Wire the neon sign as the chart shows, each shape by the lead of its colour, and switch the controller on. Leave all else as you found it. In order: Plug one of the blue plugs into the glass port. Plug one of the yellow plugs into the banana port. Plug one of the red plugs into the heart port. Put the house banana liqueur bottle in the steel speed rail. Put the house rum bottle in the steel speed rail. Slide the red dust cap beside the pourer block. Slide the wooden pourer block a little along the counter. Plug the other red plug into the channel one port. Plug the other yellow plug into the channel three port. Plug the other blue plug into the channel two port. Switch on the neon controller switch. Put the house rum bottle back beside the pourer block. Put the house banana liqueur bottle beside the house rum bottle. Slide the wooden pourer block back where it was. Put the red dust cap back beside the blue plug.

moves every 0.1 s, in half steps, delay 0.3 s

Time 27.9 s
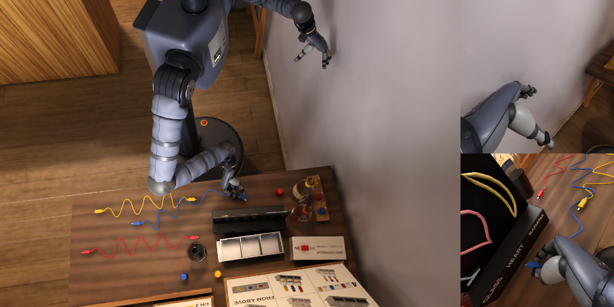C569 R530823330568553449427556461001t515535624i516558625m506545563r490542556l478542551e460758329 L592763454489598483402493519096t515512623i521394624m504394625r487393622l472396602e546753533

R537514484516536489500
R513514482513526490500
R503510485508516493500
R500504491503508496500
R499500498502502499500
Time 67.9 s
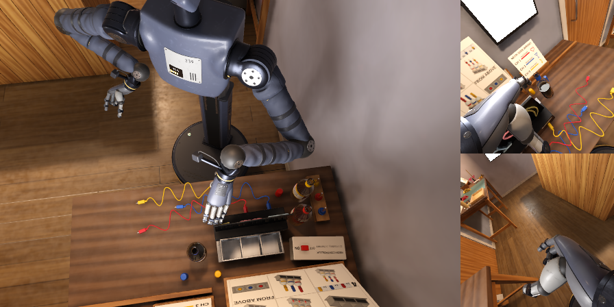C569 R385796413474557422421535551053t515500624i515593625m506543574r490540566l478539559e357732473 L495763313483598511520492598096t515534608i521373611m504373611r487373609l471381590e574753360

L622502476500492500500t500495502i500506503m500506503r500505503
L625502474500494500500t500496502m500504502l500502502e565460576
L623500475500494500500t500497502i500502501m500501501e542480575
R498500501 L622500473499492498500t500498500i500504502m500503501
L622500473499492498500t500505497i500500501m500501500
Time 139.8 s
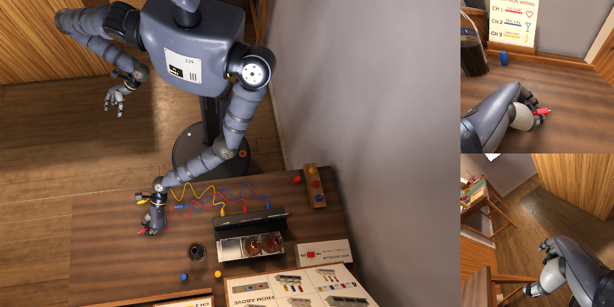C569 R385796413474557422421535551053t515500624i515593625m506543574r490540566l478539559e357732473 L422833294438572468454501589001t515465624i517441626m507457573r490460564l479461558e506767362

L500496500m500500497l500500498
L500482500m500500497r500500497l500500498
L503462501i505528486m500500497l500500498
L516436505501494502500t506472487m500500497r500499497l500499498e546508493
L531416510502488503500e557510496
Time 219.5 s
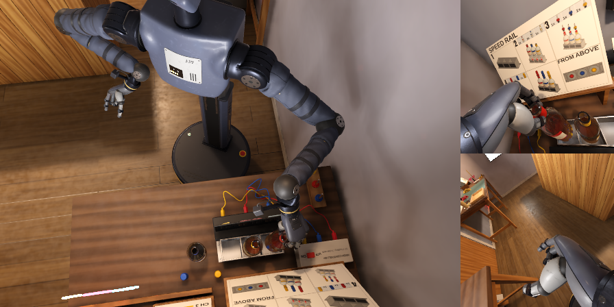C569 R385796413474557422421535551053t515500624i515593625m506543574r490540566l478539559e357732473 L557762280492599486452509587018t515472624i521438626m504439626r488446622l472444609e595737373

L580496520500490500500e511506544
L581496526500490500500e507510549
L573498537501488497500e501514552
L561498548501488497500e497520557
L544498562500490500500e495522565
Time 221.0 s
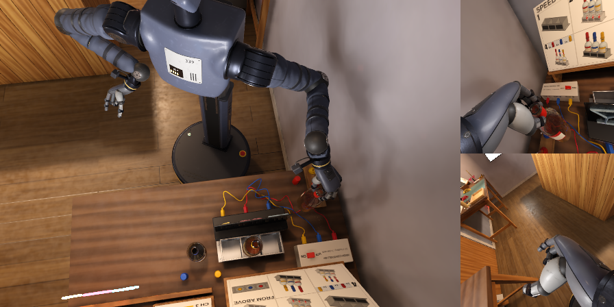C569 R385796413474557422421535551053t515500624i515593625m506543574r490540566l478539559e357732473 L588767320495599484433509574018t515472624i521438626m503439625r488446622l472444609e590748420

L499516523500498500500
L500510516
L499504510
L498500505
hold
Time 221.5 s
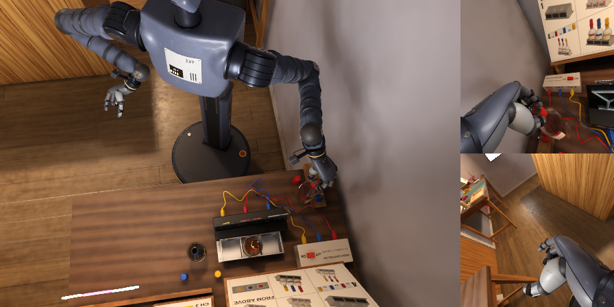C569 R385796413474557422421535551053t515500624i515593625m506543574r490540566l478539559e357732473 L588772330496599484431509572018t515472624i521438626m503439625r488446622l472444609e583749432

hold
L498504501500498500500
L498514501
L500526500500498500500
L499532498500496500500
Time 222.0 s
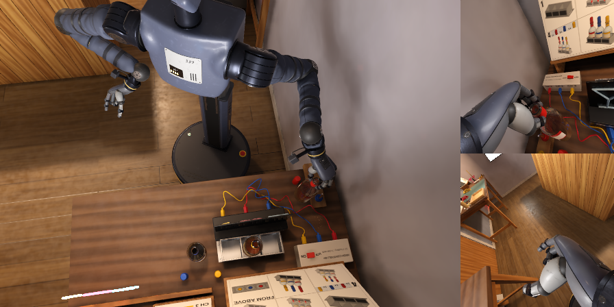C569 R385796413474557422421535551053t515500624i515593625m506543574r490540566l478539559e357732473 L588774331496599484431509571018t515472624i521438626m503439625r488446622l472444609e581750434

L499534498500496500500
L501532497e489508501
L500524500500498500500e494504501
L500514500e496504500
L497504495500496500500e498508492
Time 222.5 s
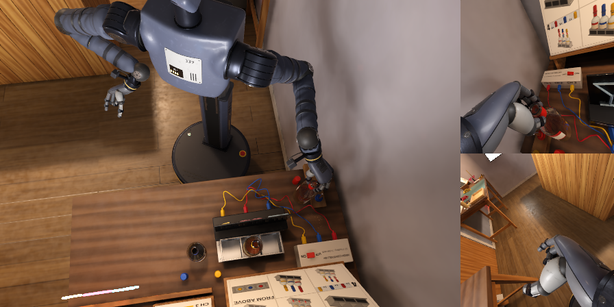C569 R385796413474557422421535551053t515500624i515593625m506543574r490540566l478539559e357732473 L588783330496599484429508570018t515472624i521438626m503439625r488446622l472444609e577753435

L496496489500494500500e500510484
L496496481500492500500e502514474
L495496475500490500500
L494496469500488500500
L493498463500484500500
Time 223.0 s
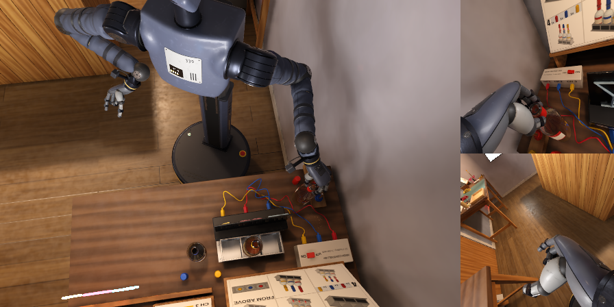C569 R385796413474556422421535551053t515500624i515593625m506543574r490540566l478539559e357732473 L588786328497599484426508567018t515472624i521439626m503439625r488446622l472444609e576755433

L494498460500484500500
L494500460500484500500
L494502464499486498500
L495500471499488498500
L497498479500492500500
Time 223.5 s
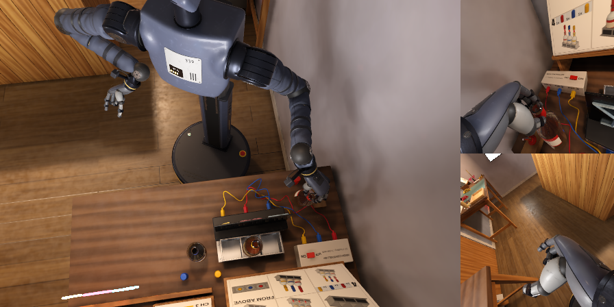C569 R385796413474556422421535551053t515500624i515593625m506543574r490540566l478539559e357732473 L587785319498599484418508557018t515472624i521438626m503439625r488446622l472444609e576761420

L498498485497494499500
hold
hold
L500498500500500500500
Lt501472489
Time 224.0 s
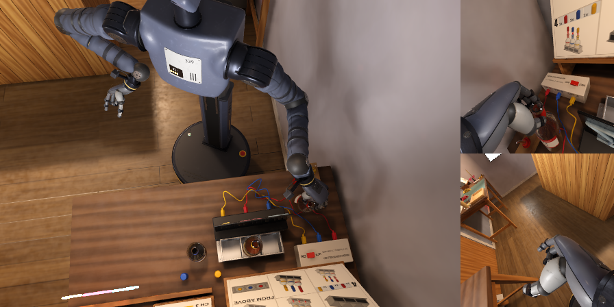C569 R385796413474557422421535551053t515500624i515593625m506543574r490540566l478539559e357732473 L586786312500599484413508549018t516472624i521438626m503440625r488446622l472444609e574765410

hold
hold
hold
L499500498
hold
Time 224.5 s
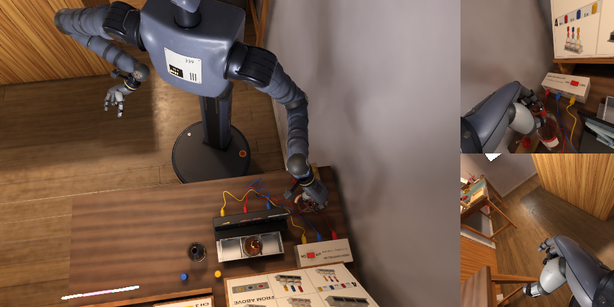C569 R385796413474556422421535551053t515500624i515593625m506543574r490540566l478539559e357732473 L586786312500599484413508549018t515472624i521438626m503440625r488446622l472444609e574765410

hold
hold
L502500495
L501500490
L501498486e508496489
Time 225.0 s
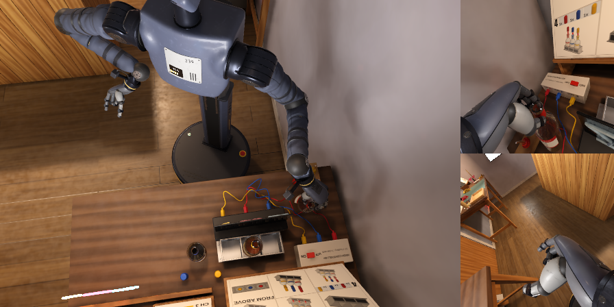C569 R385796413474556422421535551053t515500624i515593625m506543574r490540566l478539559e357732473 L586786312500599484413508549018t515472624i521438626m503440625r488446622l472444609e574765409

L502498483
L503498480
L500498479
L500498479
L502496478
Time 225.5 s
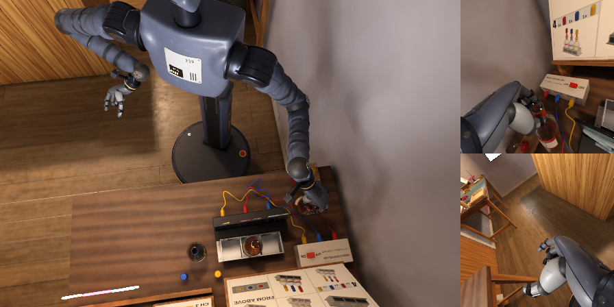C569 R385796413474556422421535551053t515500624i515593625m506543574r490540566l478539559e357732473 L586786309500599484413508549018t515472624i521438626m503439625r488446622l472444609e575764406

L501498477
L499498478
L500498479
L501496481
L500496484
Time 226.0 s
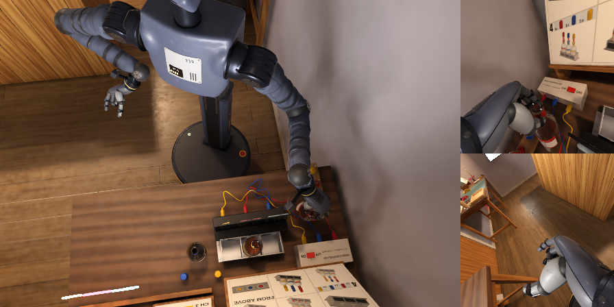C569 R385796413474556422421535551053t515500624i515593625m506543574r490540566l478539559e357732473 L586786303500599484413508549018t515472624i521438626m503439625r488446622l472444609e575764401

L499496489
L500498496
L499498498497500499500
L500498500
hold
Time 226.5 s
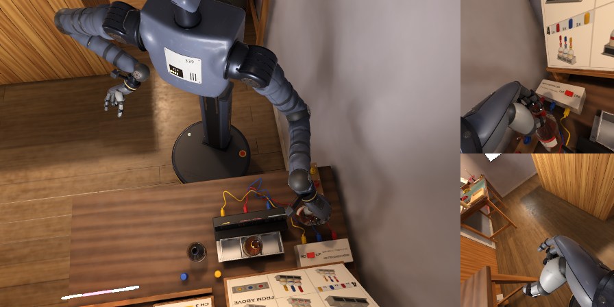C569 R385796413474557422421535551053t515500624i515593625m506543574r490540566l478539559e357732473 L586786299500599484413508549018t514472624i521438626m503439625r488446622l472444609e575764396

hold
hold
hold
hold
hold
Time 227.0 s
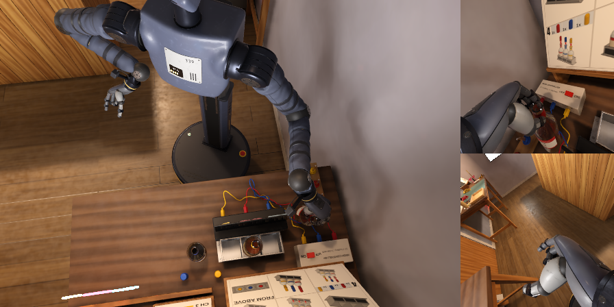C569 R385796413474556422421535551053t515500624i515593625m506543574r490540566l478539559e357732473 L586786299500599484413508549018t514472624i521438626m503439625r488446622l472444609e575765397

hold
L501498506
L503496514
L505496525
L506498531
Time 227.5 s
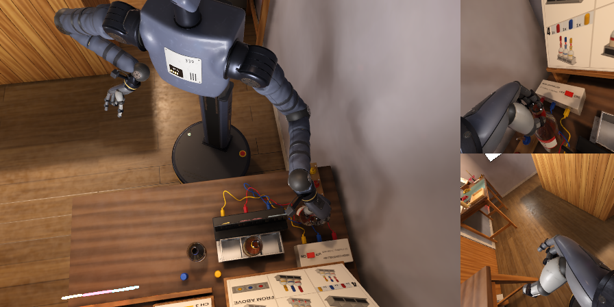C569 R385796413474556422421535551053t515500624i515593625m506543574r490540566l478539559e357732473 L586786299500599484413508549018t514472624i521438626m503439625r488446622l472444609e575765397

L506498531e508496530
L505500529e508494530
L507500528
L506500527
L505500525
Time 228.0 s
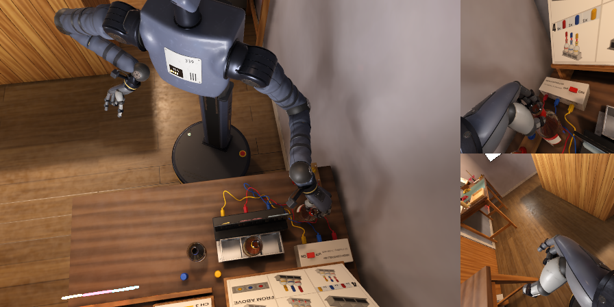C569 R385796413474556422421535551053t515500624i515593625m506543574r490540566l478539559e357732473 L588785306500599483413509549018t514472624i521439626m503439625r488446622l472444609e576764403

L504500523
L503500517
L501498511
L501498506
hold
